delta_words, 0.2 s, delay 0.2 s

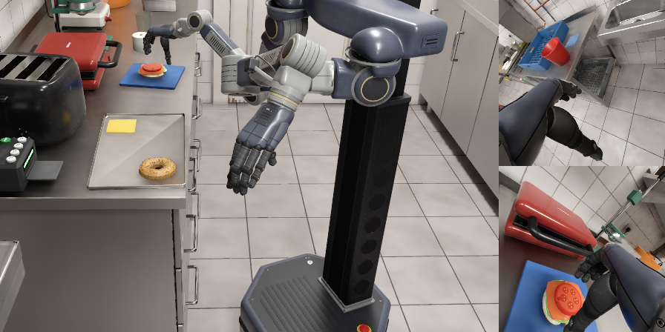R -321 759 1973, -37 91 16, -84 -40 36, 69, tips 8 -23 118, 21 60 126, 4 61 125, -13 74 122, -28 75 109. L 29 598 946, 0 100 0, 65 0 76, 96, tips 15 12 123, 21 -106 124, 4 -106 125, -13 -107 122, -28 -104 102. Base. Camera 861, 2 53 85, 100 -4 0

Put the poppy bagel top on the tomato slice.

R right 13 up 46 near 6 tipaway 0 close 1t500500501i500500500m500500499r500500500l500500500 L right 0 B500500500
